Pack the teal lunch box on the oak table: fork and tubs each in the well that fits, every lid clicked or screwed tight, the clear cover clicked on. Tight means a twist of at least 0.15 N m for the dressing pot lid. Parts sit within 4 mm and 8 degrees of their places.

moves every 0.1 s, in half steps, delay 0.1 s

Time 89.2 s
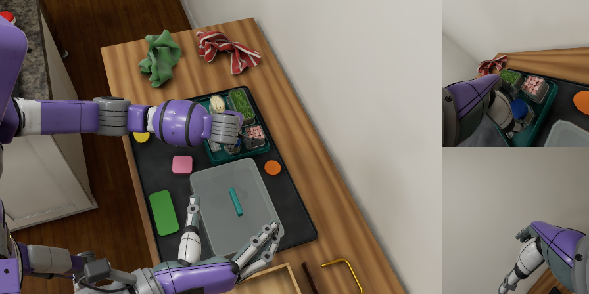C557 R508628304537513592593493464096t515488623i521606624m504606625r487607622e458674214 L517741411500600500481500402045t515483625i524424626m507423625r490460566e437700398

Lt500495500i500506500m500505500
Lt500496500i500501500m500505500
Lt500499500i500501500m500501500
Lt501492499i499504499m500503499r500500499
Lt501486497i499508498m500506497r500500497
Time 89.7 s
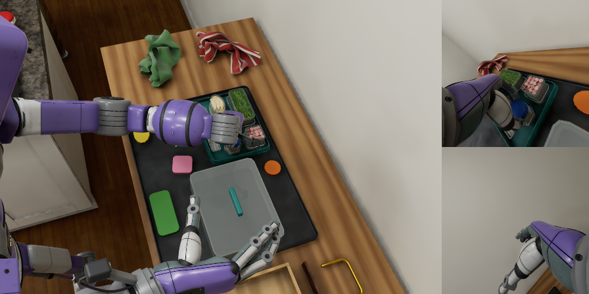C557 R508628304537513592593493464096t515488623i521606624m504606625r487607622e458674214 L517741411500600500481500402040t515481625i524426626m506426626r490460566e437700398

L500500500500506500500t501485497m500507498
L500500500500528500500t501485497i499509499m500508498r500500497
L499500502500554500500t501485497i499509499r500500497
L499500502498574499500m499509498e448510561
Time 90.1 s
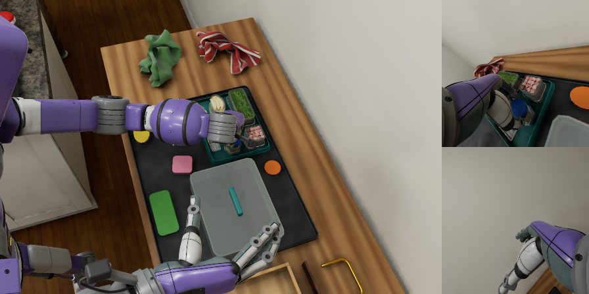C557 R508628304537513592593493464096t515488623i521606624m504606625r487607622e458674214 L517741411500600500468500405037t515479624i524427625m507427625r490460562e436701400

L500500500498584499500t500484496i499510498r500500497
L500500500498588499500t500483496r500499497
L498502499498590499500
L498500499498590499500r500499498
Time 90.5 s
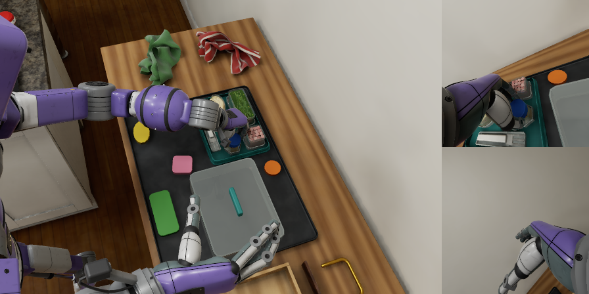C557 R508628304537513592593493464096t515488623i521606624m504606625r487607622e457674214 L517742411500600500416500446037t515479624i524427626m506427625r490459558e423702414

L498500499498590499500r500499498e471478542
L499500502498590499500
L499500502498590499500
L499500502498590499500
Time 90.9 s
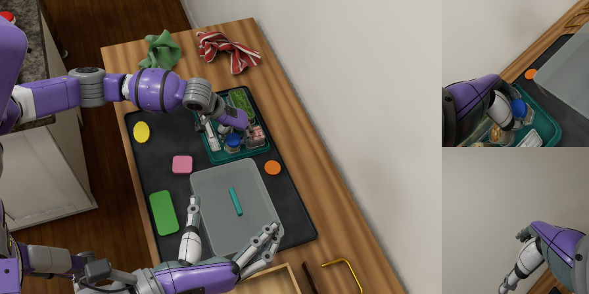C557 R508628304537513592593493464096t515488623i521606624m504606625r487607622e458674214 L517742411500600500400500499037t515479624i524427626m506427625r490458556e419698420

L499500502498586499500
L500500500497580501500
L500498500497566501500
L500498500500538500500
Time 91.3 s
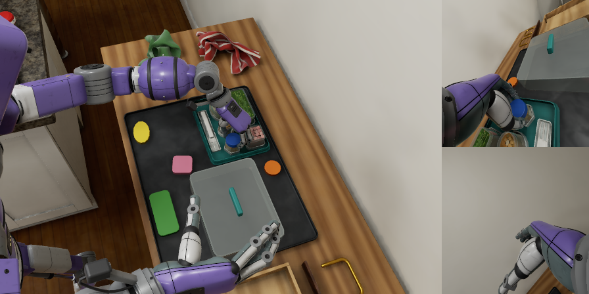C557 R508628304537513592593493464096t515488623i521606624m504606625r487607622e458674214 L517742411500600500417500556037t515479624i524427626m506427625r490458556e425694419

hold
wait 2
Lt500489498i499506499m501506498r500499500
Lt500497500i500501500m500501500r500499500
Lt500501500i500499500m500499500r500501500
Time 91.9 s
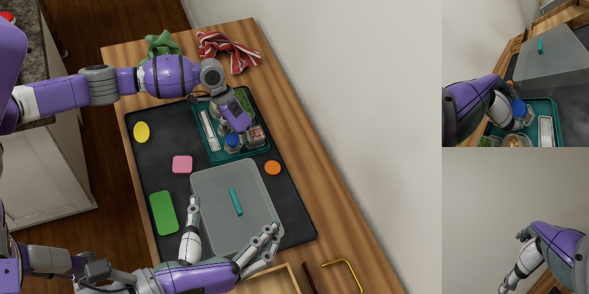C557 R508628304537513592593493464096t515488623i521606624m504606625r487607622e458674214 L517742411500600500423500564037t515480624i524427626m506427625r490457556e429692416

Lt500501500i500499500m499498500r500501500
Lt500502500i500498500m500498500
Lt500502500i500498500m500498500
Lt500505500i500495500m500495500r500501502
Lt500504500m500496500r500501505
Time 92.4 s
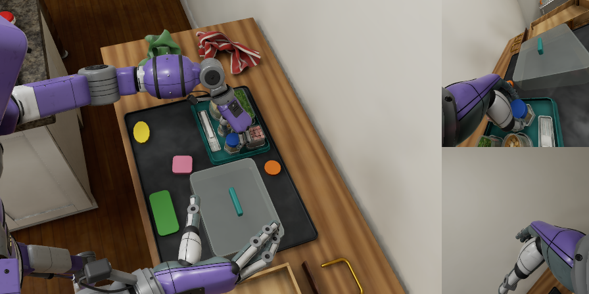C557 R508628304537513592593493464096t515488623i521606624m504606625r487607622e458674214 L517742411500600500423500564043t515482625i524425626m506424626r490458556e429692416

Lr500502506
Lm501499500r500501506
L500500500500490500500m501500500r500500505
L500502500500464500500
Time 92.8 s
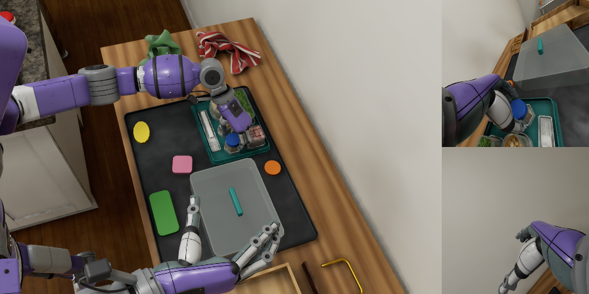C557 R508628304537513592593493464096t515488623i521606624m504606625r487607622e458674214 L517741411500600500423500564050t515486625i524420626m506420626r490460563e428692417

L498502499500438500500r500500502
L498500499500420500500r500500501
L501500498500408500500e466526510
L501500498500400500500
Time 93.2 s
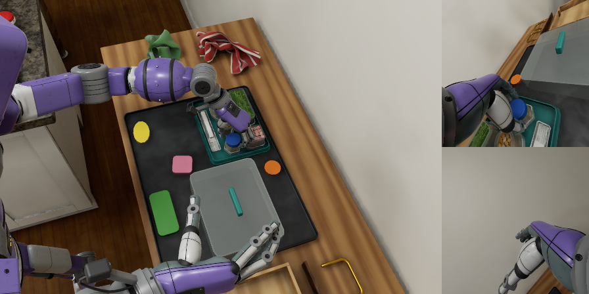C557 R508627304537513592593493464096t515488623i521606624m504606625r487607622e458674214 L517742411499600500403499523051t515486625i524420626m506421626r490460566e420696421

L501500498500396500500
L503498499500396500500
L503500499500396500500
L503500499502396501500
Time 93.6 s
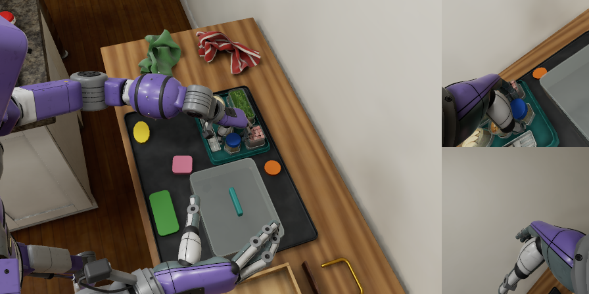C557 R508627304537513592593493464096t515488623i521606624m504606625r487607622e458674214 L517742411499600499409499459051t515486625i524420626m507421626r490460566e421701417

L501502498502396501500
L501500498502402501500
L498500499501414503500
L498500499501448503500
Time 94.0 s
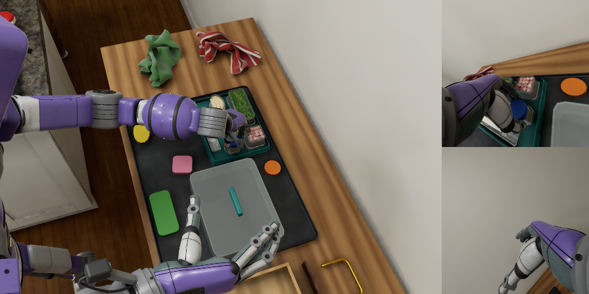C557 R508628304537513592593493464096t515488623i521606624m504606625r487607622e458674214 L518741411501600499466500406051t515486625i524420626m507421626r490460566e435701400

L499500497501480503500
L498500499
Lt500497500i500503500m500503500
Lt500495500i500505500m500505500
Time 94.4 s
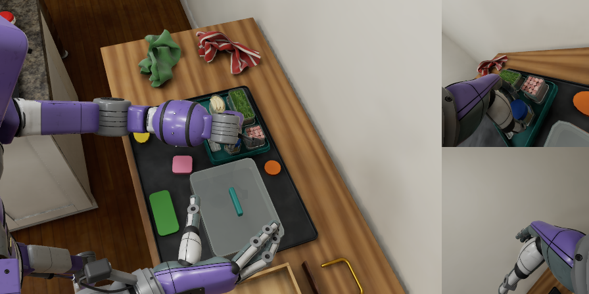C557 R508627304537513592593493464096t515488623i521606624m504606625r487607622e458674214 L517741411500600500481500402051t515486625i524420626m506421626r490460566e437700398

Lt500495500i500505500m500506500
Lt500495500i500506500m500506500
Lt500496500i500506500m500502500
Lt500497499i500503499m500502499
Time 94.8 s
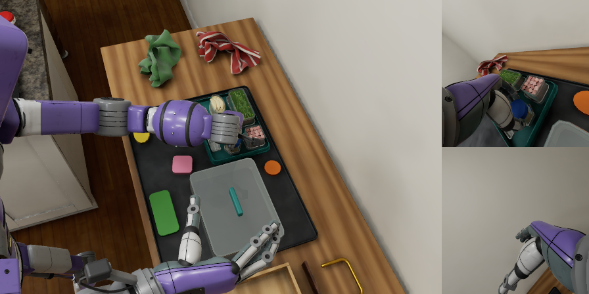C557 R508628304537513592593493464096t515488623i521606624m504606625r487607622e458674214 L517741411500600500481500402041t515482625i524426626m506426626r490460566e437700398

Lt501490498i499505499m500505498r500500498
Lt501484497i499507498m500508498r500500497
L500500500500504500500t501488498i499506499m500506499
L500500500500522500500t500488498i499507499m500506499r500500497
